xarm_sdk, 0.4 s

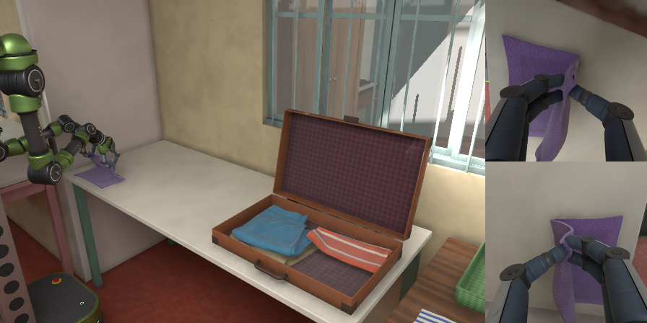R 491 -42 877, 17 0 -99, -98 3 -17, 0, tips 0 -7 141, 12 7 144, -12 7 143. L 497 181 877, 17 0 -99, 97 18 17, 1, tips 0 9 142, 12 -9 144, -12 -9 143. Base. Camera -509 -1820 1699, 69 61 -39, 66 -75 -2
right.set_servo_cartesian([490.7, -42.5, 877.2, -170.2, 0.1, -91.6])
right.set_gripper_position(0)
right.move_thumb(0.0, -7.4, 141.4)
right.move_index(11.5, 6.8, 143.6)
right.move_middle(-11.5, 6.9, 143.4)
left.set_servo_cartesian([497.3, 180.7, 877.3, 170.4, 1.7, 100.1])
left.set_gripper_position(9)
left.move_thumb(0.0, 9.4, 142.0)
left.move_index(11.5, -9.3, 143.8)
left.move_middle(-11.5, -8.9, 143.4)
base.move(0.0, 0.0, 0.0)

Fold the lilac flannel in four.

right.set_servo_cartesian([461.7, -41.1, 853.4, -166.8, 0.3, -91.6])
right.move_thumb(0.0, 15.2, 127.8)
right.move_index(11.5, -10.4, 135.4)
right.move_middle(-11.5, -10.6, 134.8)
left.set_servo_cartesian([467.5, 181.9, 854.0, 167.1, 2.3, 100.3])
left.set_gripper_position(0)
left.move_thumb(0.0, -14.6, 127.9)
left.move_index(11.5, 9.3, 135.1)
left.move_middle(-11.5, 9.1, 135.4)
